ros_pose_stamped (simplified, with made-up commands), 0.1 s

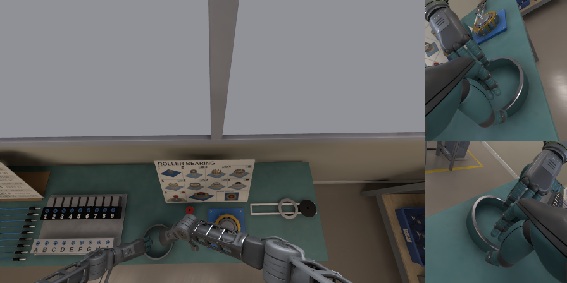R 123 186 53, 1 0 -100, -36 93 0, 28, tips 15 25 125, 21 69 125, 4 69 125, -13 70 121. L 74 315 52, 0 0 -100, -35 94 0, 28, tips 15 -25 124, 21 -68 125, 4 -68 125, -13 -70 122. Base. Head 0 69. Camera 216 0 1031, 36 0 -93, 0 -100 0
right_pose: {position: {x: 0.1232, y: 0.1857, z: 0.0526}, orientation: {x: -0.181, y: 0.984, z: 0.001, w: 0.003}}
right_gripper: {position: 0.0284}
right_thumb: {thumb_x: 0.0153, thumb_y: 0.0254, thumb_z: 0.1247}
right_index: {index_x: 0.0212, index_y: 0.0689, index_z: 0.1254}
right_middle: {middle_x: 0.0039, middle_y: 0.0686, middle_z: 0.1255}
right_ring: {ring_x: -0.0126, ring_y: 0.0697, ring_z: 0.1214}
left_pose: {position: {x: 0.0739, y: 0.3152, z: 0.0522}, orientation: {x: -0.180, y: 0.984, z: 0.002, w: 0.001}}
left_gripper: {position: 0.0281}
left_thumb: {thumb_x: 0.0152, thumb_y: -0.0253, thumb_z: 0.1240}
left_index: {index_x: 0.0206, index_y: -0.0682, index_z: 0.1254}
left_middle: {middle_x: 0.0037, middle_y: -0.0685, middle_z: 0.1249}
left_ring: {ring_x: -0.0126, ring_y: -0.0698, ring_z: 0.1215}
base: {forward: 0.0000, left: 0.0000, turn_left: 0.000}
head: {pan: 0.002, tilt: 1.201}

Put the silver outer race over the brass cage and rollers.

right_pose: {position: {x: 0.1231, y: 0.1856, z: 0.0526}, orientation: {x: -0.181, y: 0.984, z: 0.001, w: 0.003}}
right_thumb: {thumb_x: 0.0154, thumb_y: 0.0251, thumb_z: 0.1248}
right_index: {index_x: 0.0212, index_y: 0.0685, index_z: 0.1256}
right_middle: {middle_x: 0.0039, middle_y: 0.0687, middle_z: 0.1256}
right_ring: {ring_x: -0.0126, ring_y: 0.0697, ring_z: 0.1215}
left_pose: {position: {x: 0.0739, y: 0.3152, z: 0.0532}, orientation: {x: -0.179, y: 0.984, z: 0.002, w: 0.001}}
left_gripper: {position: 0.0284}
left_thumb: {thumb_x: 0.0153, thumb_y: -0.0249, thumb_z: 0.1240}
left_index: {index_x: 0.0205, index_y: -0.0684, index_z: 0.1255}
left_middle: {middle_x: 0.0037, middle_y: -0.0685, middle_z: 0.1248}
left_ring: {ring_x: -0.0126, ring_y: -0.0694, ring_z: 0.1216}
